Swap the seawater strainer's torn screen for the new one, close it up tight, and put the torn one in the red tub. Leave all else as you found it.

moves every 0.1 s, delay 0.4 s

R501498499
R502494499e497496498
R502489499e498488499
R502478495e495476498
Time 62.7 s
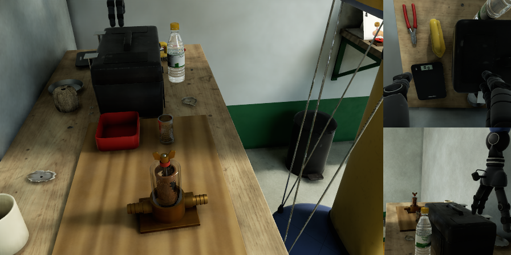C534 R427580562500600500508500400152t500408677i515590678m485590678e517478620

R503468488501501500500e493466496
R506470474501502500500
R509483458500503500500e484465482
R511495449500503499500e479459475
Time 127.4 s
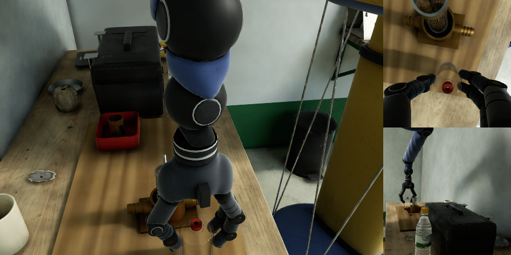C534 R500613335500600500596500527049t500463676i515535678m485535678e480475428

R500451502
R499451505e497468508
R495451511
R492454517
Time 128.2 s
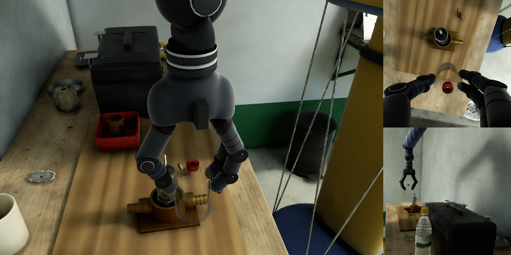C534 R499584338500600500596501527049t500463676i515535678m485535678e476454435

R483499535e488497531
R487502527e491500524
R494506515
R499507505
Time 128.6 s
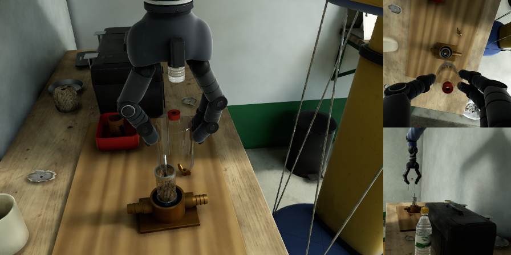C534 R491570353500600499596501527049t500463676i515535678m485535678e470445450

hold
hold
R502499500
hold
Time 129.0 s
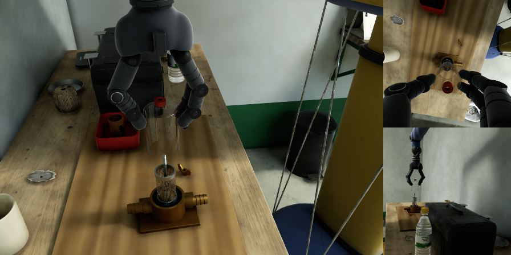C534 R486571363500600500596500528049t500463676i515535678m485535678e465444461

hold
hold
R502502499
R502507498
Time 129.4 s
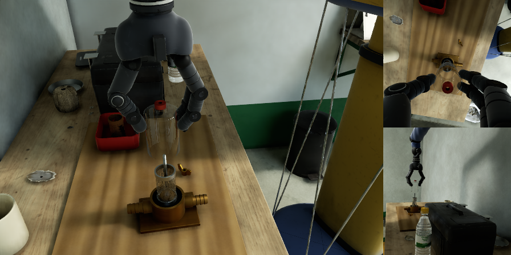C534 R486572363500600500596500527049t500463676i515535678m485535678e465445461

R502514499
R501520500
R501525500
R501528500
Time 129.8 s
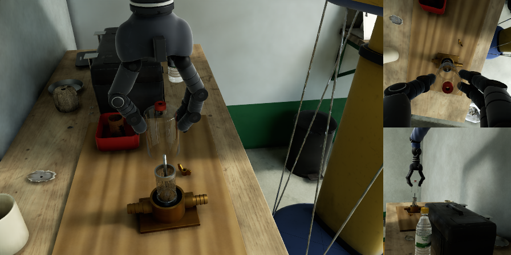C534 R486573363500600500596500527049t500463676i515535678m485535678e465445460

R502527500e501519492
R503523499e501516493
R502516499e501512495
R501510500
